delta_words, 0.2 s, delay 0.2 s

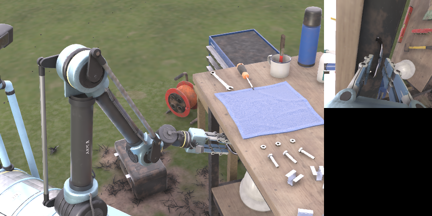R 174 1043 1284, 90 37 22, -37 93 -8, 36. Camera 1849, -4 55 83, 100 7 0

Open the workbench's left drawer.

R right 9 down 4 away 3 tipaway 0
